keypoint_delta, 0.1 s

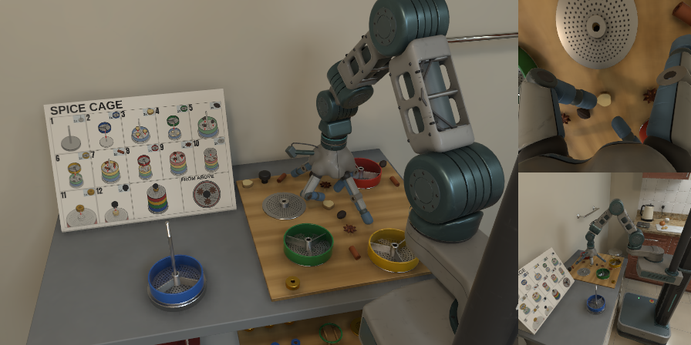R 164 715 931, 0 100 -1, 78 0 63, 37, tips 0 -28 127, 124 0 138, 0 28 128, -124 0 138. Base. Camera 744, -1 56 83, 100 1 0

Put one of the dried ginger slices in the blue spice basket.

R500519499500500501500500501t500500500i500500500m500500500r500500500 B500500500
